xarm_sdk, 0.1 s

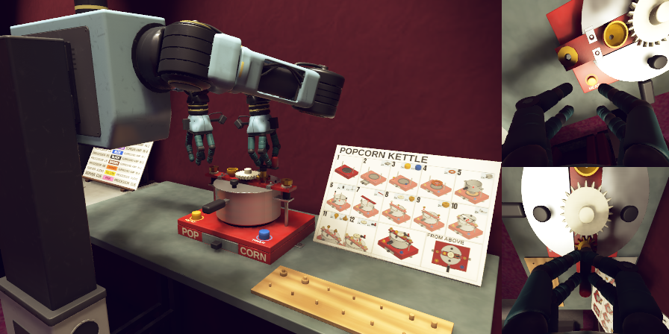R 463 -129 1056, 0 -13 -99, 100 0 0, 0, tips 19 -11 131, 19 4 128, -19 11 131, -19 -11 131. L 403 69 1052, 0 0 -100, -41 -91 0, 33, tips 18 25 131, 19 -25 131, -19 -25 131, -19 25 131. Base. Camera -400 -687 1301, 79 56 -25, 57 -82 -1
right.set_servo_cartesian([463.2, -128.7, 1055.6, 179.8, 7.5, 90.3])
right.set_gripper_position(0)
right.move_thumb(18.6, -10.7, 131.4)
right.move_index(18.6, 3.8, 127.8)
right.move_middle(-18.6, 11.3, 131.1)
right.move_ring(-18.6, -11.2, 131.2)
left.set_servo_cartesian([403.4, 68.9, 1052.1, 179.9, -0.1, -24.1])
left.set_gripper_position(254)
left.move_thumb(18.3, 24.6, 130.9)
left.move_index(18.6, -25.0, 131.0)
left.move_middle(-18.6, -24.9, 131.2)
left.move_ring(-18.6, 24.7, 131.1)
base.move(0.0, 0.0, 0.0)

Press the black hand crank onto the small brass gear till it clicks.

right.set_servo_cartesian([465.7, -129.2, 1054.3, 179.9, 7.6, 90.3])
right.set_gripper_position(216)
right.move_thumb(18.6, -15.3, 133.7)
right.move_index(18.6, 29.8, 136.8)
right.move_middle(-18.6, 10.7, 130.8)
right.move_ring(-18.6, -10.6, 130.8)
left.set_servo_cartesian([406.3, 67.9, 1051.6, 180.0, 0.0, -24.1])
left.move_thumb(18.3, 24.5, 130.9)
left.move_index(18.6, -24.9, 131.1)
left.move_middle(-18.6, -24.6, 131.2)
left.move_ring(-18.6, 24.8, 131.0)
